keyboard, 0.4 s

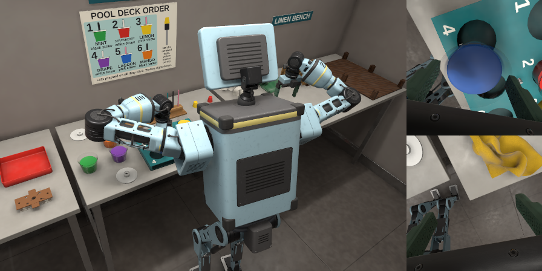R 511 823 1351, 0 100 0, 93 0 38, 110. L -118 953 1082, 0 100 0, 0 0 100, 91. Base. Camera 1086, 5 64 76, 100 -9 0

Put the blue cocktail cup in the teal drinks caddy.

L> d58 f9 w42 e1 x11
